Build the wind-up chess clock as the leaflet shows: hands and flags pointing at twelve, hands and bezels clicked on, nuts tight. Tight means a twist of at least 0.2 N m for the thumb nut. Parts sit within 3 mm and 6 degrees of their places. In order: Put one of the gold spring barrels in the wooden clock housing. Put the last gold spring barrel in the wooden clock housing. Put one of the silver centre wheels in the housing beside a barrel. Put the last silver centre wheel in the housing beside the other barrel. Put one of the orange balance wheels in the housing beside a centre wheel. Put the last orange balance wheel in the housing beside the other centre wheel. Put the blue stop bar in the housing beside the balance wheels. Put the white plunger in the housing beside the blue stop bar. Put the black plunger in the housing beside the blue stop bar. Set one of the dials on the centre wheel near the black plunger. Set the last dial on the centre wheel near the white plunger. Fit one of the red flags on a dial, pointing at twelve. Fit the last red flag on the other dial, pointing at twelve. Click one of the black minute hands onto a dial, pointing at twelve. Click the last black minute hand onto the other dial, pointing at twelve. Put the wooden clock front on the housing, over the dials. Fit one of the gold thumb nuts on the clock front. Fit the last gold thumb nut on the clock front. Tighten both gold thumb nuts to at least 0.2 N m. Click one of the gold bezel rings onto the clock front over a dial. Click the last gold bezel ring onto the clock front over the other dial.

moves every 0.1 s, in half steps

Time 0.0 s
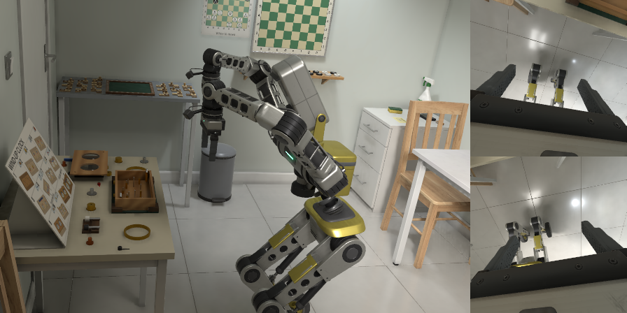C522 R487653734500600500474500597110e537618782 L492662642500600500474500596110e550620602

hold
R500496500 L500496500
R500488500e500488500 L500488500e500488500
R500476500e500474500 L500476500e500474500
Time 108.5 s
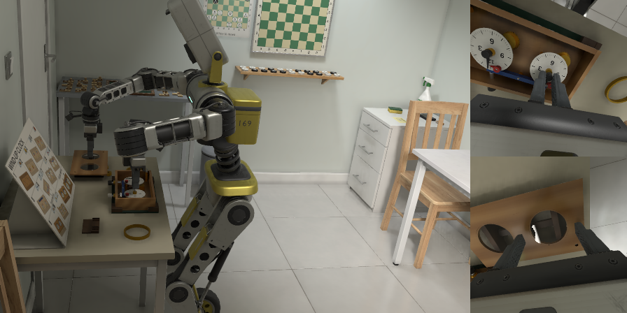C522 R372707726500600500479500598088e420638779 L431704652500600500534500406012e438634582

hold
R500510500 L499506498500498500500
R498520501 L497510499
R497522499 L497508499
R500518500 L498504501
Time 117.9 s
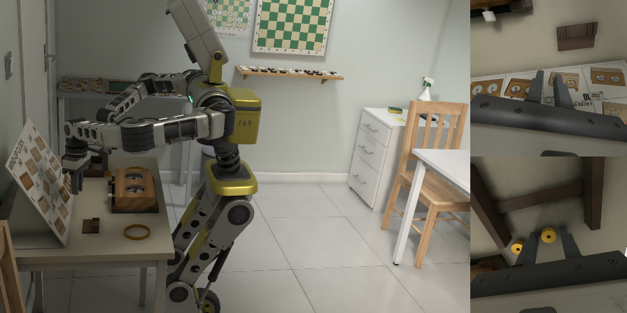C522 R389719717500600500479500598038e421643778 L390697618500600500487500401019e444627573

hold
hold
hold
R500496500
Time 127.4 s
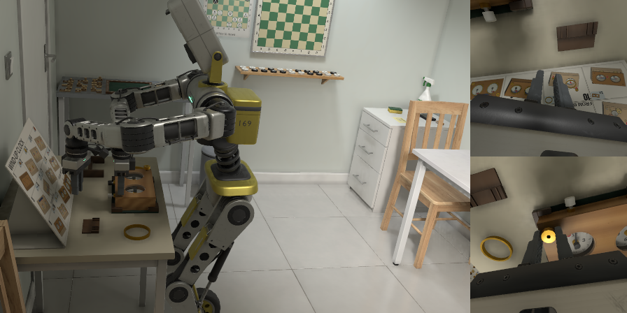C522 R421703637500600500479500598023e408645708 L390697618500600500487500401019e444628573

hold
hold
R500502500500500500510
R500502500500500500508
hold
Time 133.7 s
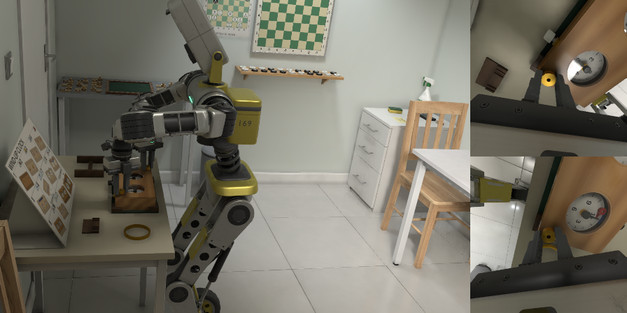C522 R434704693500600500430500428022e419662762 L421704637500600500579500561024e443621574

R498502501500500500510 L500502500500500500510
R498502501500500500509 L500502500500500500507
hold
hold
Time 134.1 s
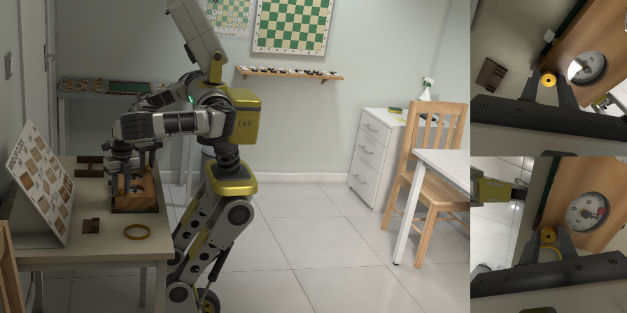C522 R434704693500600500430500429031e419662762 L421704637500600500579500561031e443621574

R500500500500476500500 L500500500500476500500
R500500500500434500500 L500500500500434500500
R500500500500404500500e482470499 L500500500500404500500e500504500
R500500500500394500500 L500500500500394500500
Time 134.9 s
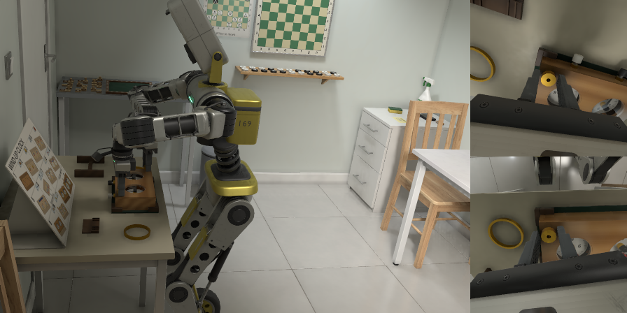C522 R434704693500600500549500413031e414654762 L421704637500600500463500593031e444624573

R500500500500394500500 L500500500500394500500
R500500500500394500500 L500500500500394500500
R500500500500392500500e488472497 L500500500500394500500
R500500500500392500500 L500500500500394500500
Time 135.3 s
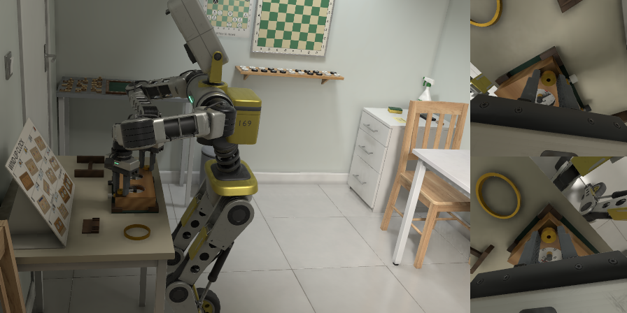C522 R434704693499600500596501474031e411648761 L421704637500600500408500540031e444625573

R500500500499394498500 L500500500500392500500
R500500500499394498500 L500500500500392500500
R500500500500394500500 L500500500500394500500e503506497
R500500500500394500500 L500500500500394500500
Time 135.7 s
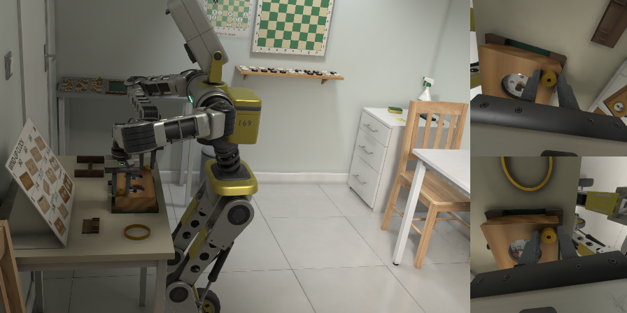C522 R434704693500600500587500549031e410644760 L421704637500600500407500464031e445627572

R500500500500394500500 L500500500500394500500
R500500500500394500500 L500502500500394500500
R500498500500392500500e490472491 L500500500500392500500e502508499
R500500500500392500500 L500500500500392500500
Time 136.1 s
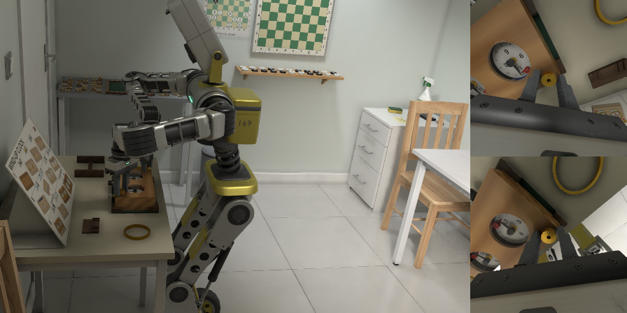C522 R434704693500600500536500593031e408639759 L421704637500600500451500413031e446630572

R500500500500394500500 L500500500500394500500
R500500500500394500500 L500500500500394500500
R500500500500394500500 L500500500500394500500e502506499
R500500500500394500500 L500500500500394500500
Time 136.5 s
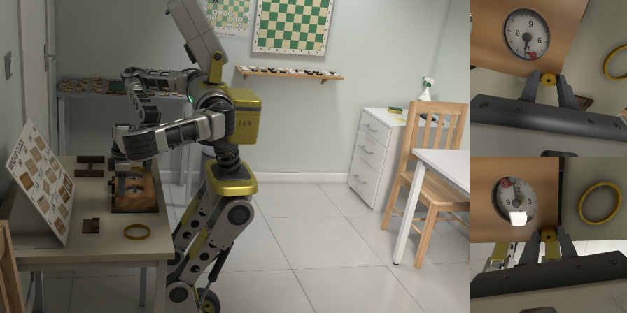C522 R434704693500600500451500587031e407634758 L421704637500600500537500407031e446632571

R500500500500394500500 L500500500500394500500
R500500500500392500500 L500502500500392500500
R500500500502392499500e493474485 L500500500500392500500
R500500500502394499500 L500500500500394500500
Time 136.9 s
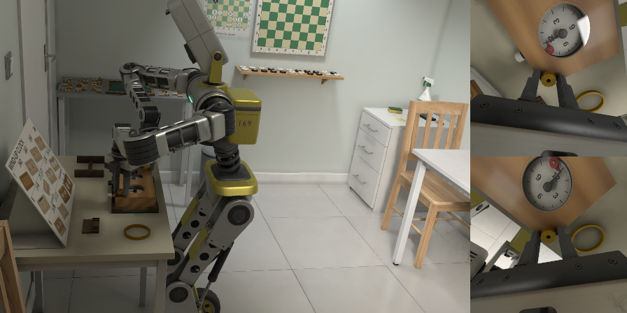C522 R434704693500600500407500536031e405629756 L421704637500600500588500452031e447635571

R500500500500418500500 L500500500500418500500e502506499
R500500500500458500500 L500500500500458500500
hold
R500500500500500500500
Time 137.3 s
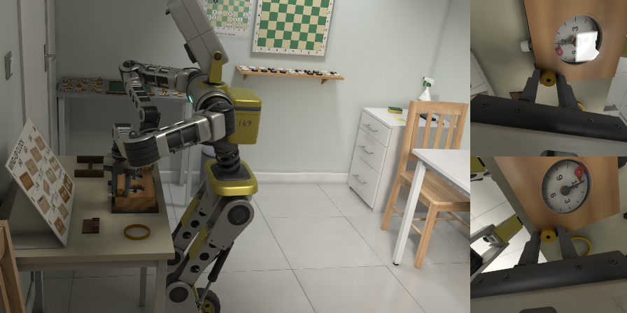C522 R434704693500600500400500498031e405627755 L421704637500600500599500488031e447636571

hold
R500498500
hold
R500498500500500500469 L500500500500500500469
R500498500
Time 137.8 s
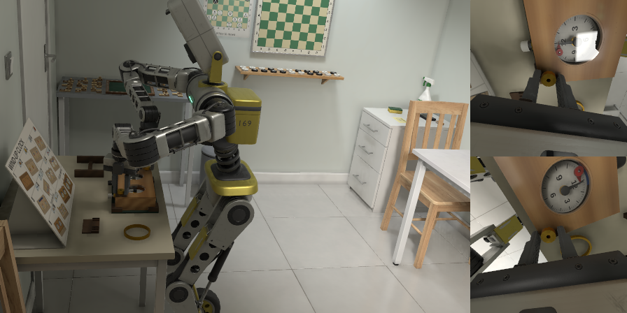C522 R434704693500600500400500499031e405626755 L421704637500600500599500487028e447636571

hold
hold
R498498501500524500500 L500500500499524498500
R498498501500566500500 L500500500500566500500
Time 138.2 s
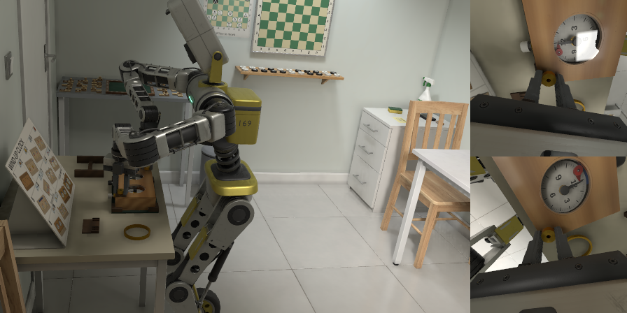C522 R434704693500600500400500500022e405627755 L421704637500600500599500486024e447636571

R500500500500596500500 L500500500500596500500
R500500500500606500500e503518507 L500500500500604500500e496486502
R500500500500606500500 L500500500500606500500
R500500500500606500500 L500500500500606500500
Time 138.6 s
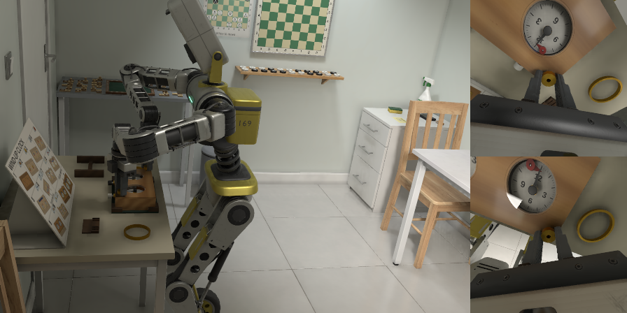C522 R434704693500600500429500571022e406631757 L421704637500600500560500420024e447633571

R500500500500606500500 L500500500500606500500e496486502
R500500500500608500500 L500500500500608500500
R500500500500608500500 L500500500500608500500
R498500501500606500500 L500500500500606500500
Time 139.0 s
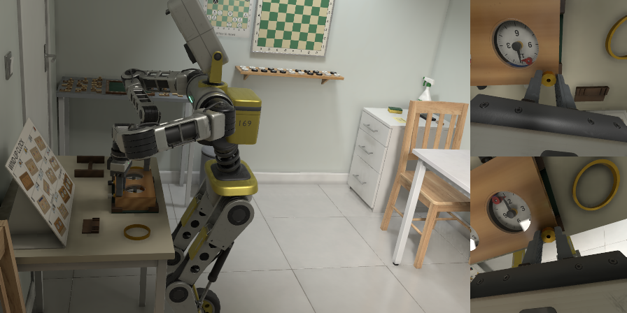C522 R434704693500600500500500600022e407636759 L421704637500600500486500401024e446631571

R498500501500606500500e505518506 L500500500500606500500e498484505
R498500501500606500500 L500500500500608500500
R500500500500608500500 L500500500500608500500
R500500500500608500500 L500500500500606500500
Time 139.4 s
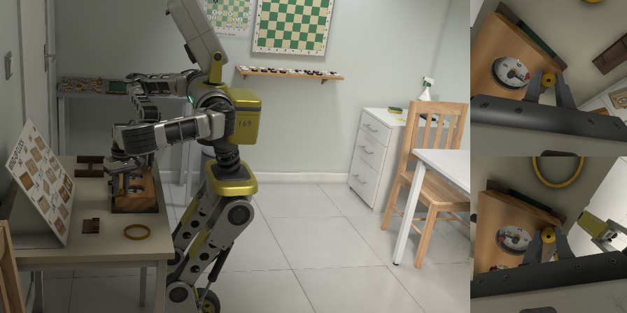C522 R434704693500600500571500571022e409641760 L421704637500600500420500440024e445629572

R500500500500606500500 L500500500500606500500e495484504
R500500500500606500500 L500500500500606500500
R500500500500606500500 L500500500500608500500
R500500500500606500500e506518504 L500500500500608500500
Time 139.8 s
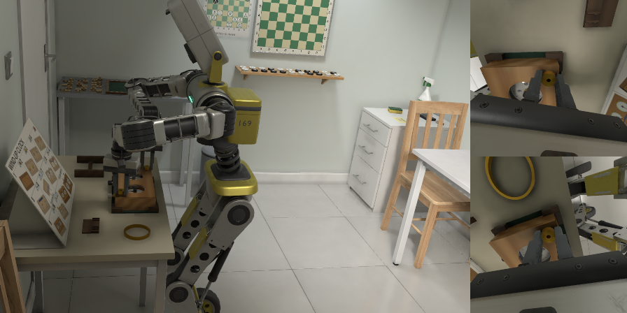C522 R434704693500600500600500500022e411646761 L421704637500600500401500514024e444626573

R500500500500608500500 L500500500500606500500
R500500500500608500500 L500500500500606500500
R500500500500606500500 L500500500500606500500e496486506
R500500500500606500500 L500502500500606500500
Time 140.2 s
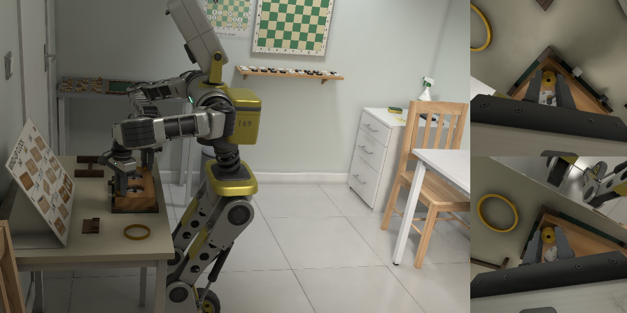C522 R434704693500600500577500436022e413651761 L421704637500600500432500574024e444624573

R500500500500606500500 L500502500500608500500
R500500500500606500500 L500502500500608500500
R500500500500606500500e510520502 L500502500500606500500
R500500500500608500500 L500502500500606500500
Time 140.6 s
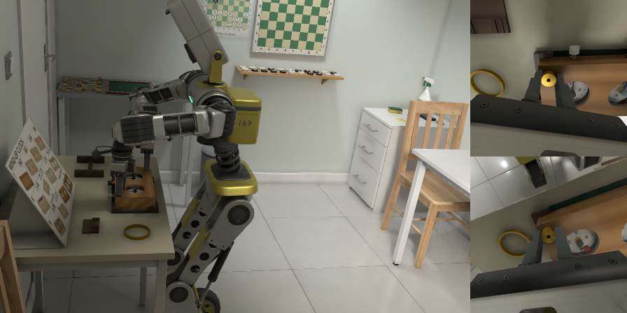C522 R434704693500600500500500400022e415656762 L421704637500600500514500599024e444622574

R500500500500608500500 L500502500500608500500
R500500500500606500500 L500502500500608500500e496486506
R500500500500582500500 L500502500500584500500
R500500500500542500500 L500502500500542500500
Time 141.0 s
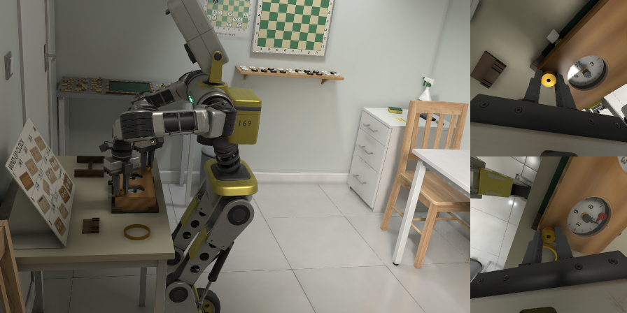C522 R434704693500600500438500422022e418661762 L421704637500600500573500569024e443620575

hold
hold
R500500500500500500510 L500502500500498500510
R500500500500500500509 L500502500500498500507
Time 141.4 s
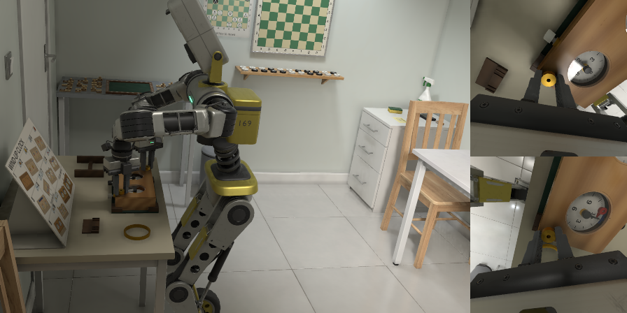C522 R434704693500600500430500429032e418662762 L421704637500600500579500561034e443620575

hold
hold
R500500500500492500500 L500498500500492500500
R500500500500456500500 L500498500500456500500
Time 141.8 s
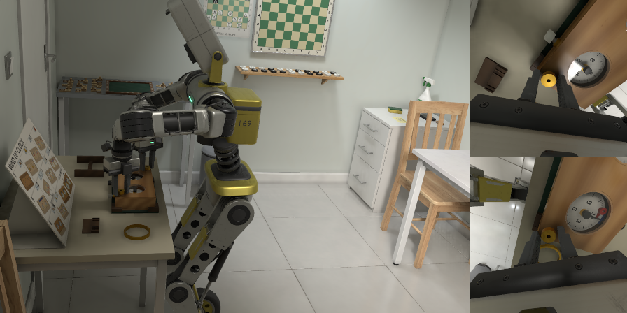C522 R434704693500600500431500427031e418662762 L421704637500600500578500563031e443620575

R500500500500416500500 L500500500500418500500
R500500500500398500500e483470501 L500500500500398500500
R500500500500394500500 L500500500500394500500
R500500500500394500500 L500500500500392500500
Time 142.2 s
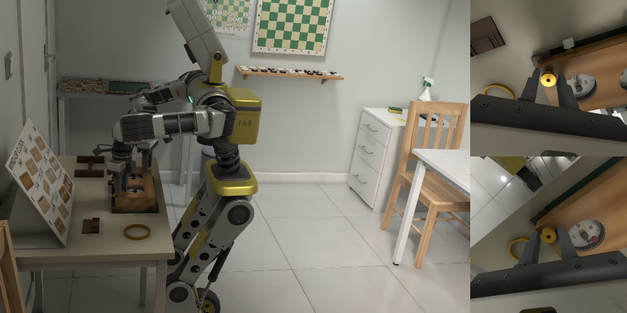C522 R434704693500600500493500400031e415656762 L421704637500600500521500598031e443622574

R500500500499394498500 L500500500500392500500e504506494
R500500500500394500500e487472499 L500500500500394500500
R500498500500392500500 L500500500500394500500
R500498500500392500500 L498500501501394502500
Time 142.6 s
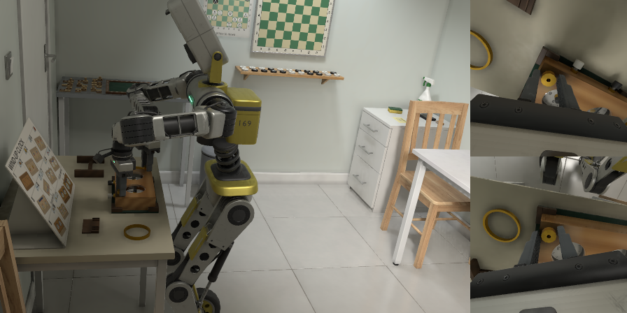C522 R434704693500600500566500424031e412651761 L421704637500600500446500584031e444623574

R500502500500394500500 L500502500500394500500
R500500500500394500500 L500500500500394500500
R500500500500394500500 L500500500500392500500
R500500500499394498500 L500500500500392500500e503508497
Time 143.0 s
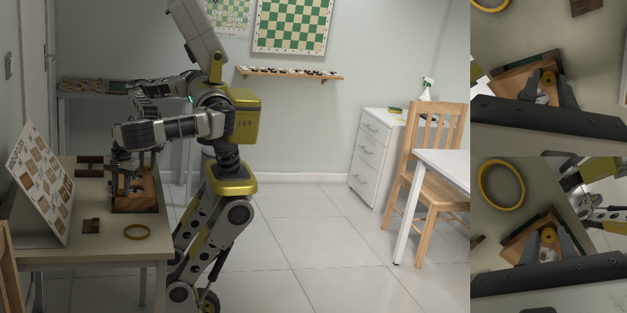C522 R434704693500600500600500493031e411646761 L421704637500600500402500521031e444626573

R500500500500394500500 L500500500500394500500
R500500500500394500500e490474493 L500500500500394500500
R500500500500392500500 L500500500500394500500
R500500500500394500500 L500500500500394500500
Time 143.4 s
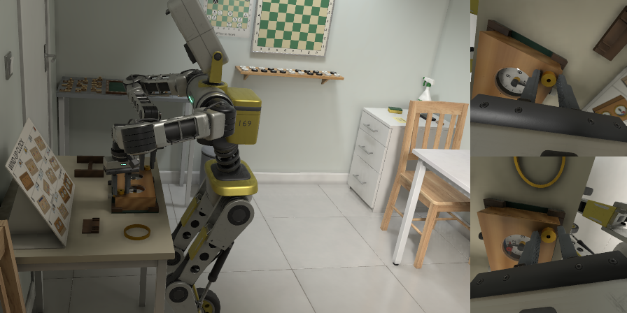C522 R434704693500600500576500565031e409641760 L421704637500600500416500446031e445628572

R500500500500394500500 L500500500500394500500e502508499
R499498498500394500500 L500500500498392501500
R500500500500392500500e492472492 L500500500498392501500
R500500500500392500500 L501500502500394500500
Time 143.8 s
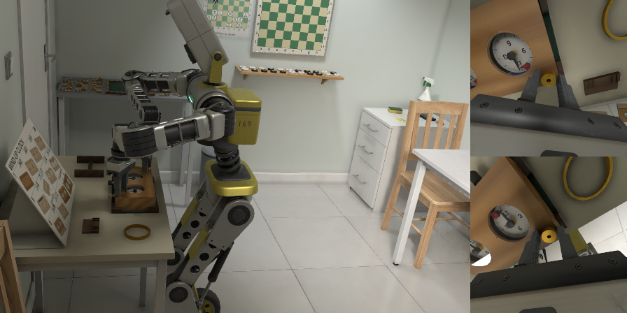C522 R434704693500600500507500600031e407636758 L421704637500600500479500402031e446631572

R500500500500394500500 L500500500500394500500
R500500500502394499500 L500500500500394500500
R500500500502394499500 L500500500500394500500e502506499
R500500500500394500500 L500500500500394500500
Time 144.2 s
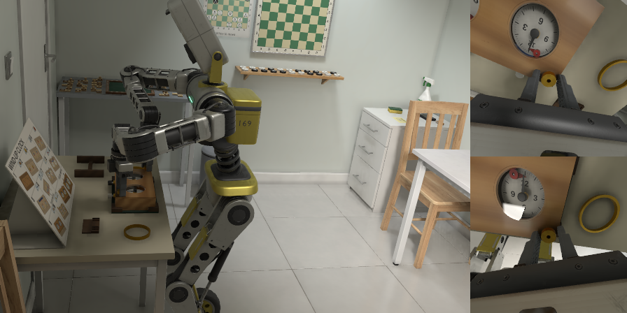C522 R434704693500600500435500576031e406632757 L421704637500600500554500416031e446633571

R500500500500394500500 L500500500500392500500
R500500500500394500500 L500500500500392500500
R500498500500400500500e495472489 L500500500500400500500
R500500500500436500500 L500500500500438500500
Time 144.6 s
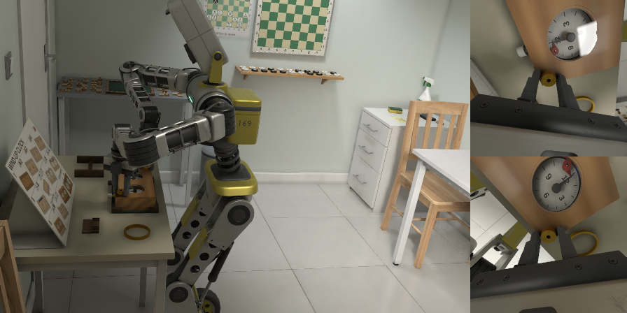C522 R434704693500600500400500509031e405627755 L421704637500600500597500477031e447636571

R500500500500476500500 L500500500500476500500
hold
hold
R500500500500500500469 L500500500500502500469
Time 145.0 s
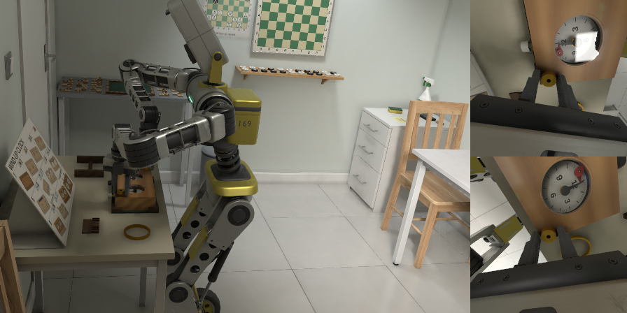C522 R434704693500600500400500498031e405626754 L421704637500600500599500488031e447637571

hold
hold
hold
R500500500500508500500 L500500500500508500500
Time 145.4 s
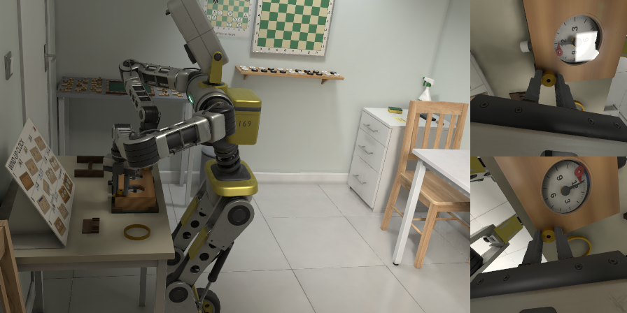C522 R434704693500600500400500498022e405626754 L421704637500600500599500487024e447637571

R500500500500544500500 L500500500500544500500
R500500500500584500500 L500500500500582500500e496486502
R500500500500604500500 L500500500500602500500
R500500500500606500500 L500500500500606500500
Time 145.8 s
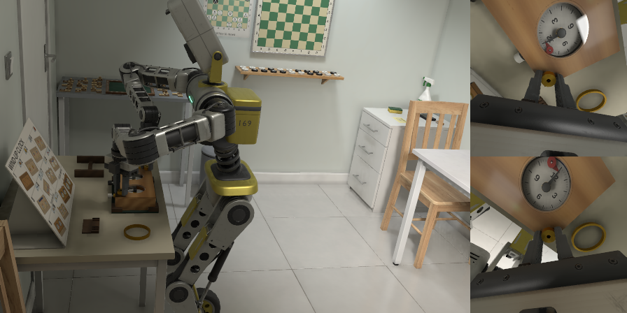C522 R434704693500600500408500538022e405629756 L421704637500600500586500449024e447635571

R500500500500606500500 L500500500500606500500e495484502
R500500500500606500500 L500500500500606500500
R500500500500606500500 L500500500500608500500
R500500500500608500500 L500500500500608500500
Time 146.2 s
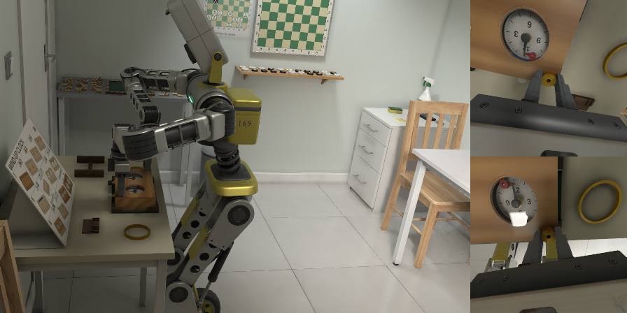C522 R434704693500600500471500596022e407635758 L421704637500600500515500401024e446632572

R500500500500608500500e505518506 L500500500500606500500e496486502
R500500500500606500500 L500500500500606500500
R500500500500606500500 L500500500500608500500
R500500500500606500500 L500502500500608500500
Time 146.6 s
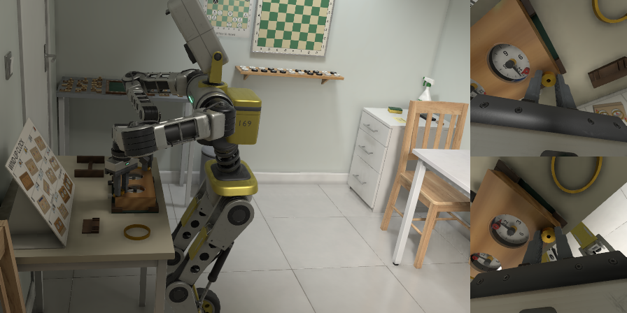C522 R434704693500600500547500588022e408639759 L421704637500600500441500419024e445630572

R500500500500606500500 L500502500500606500500e495486504
R500500500500608500500 L501502502500606500500
R500500500500608500500e506518504 L501502502500608500500
R500500500500606500500 L501502502500608500500
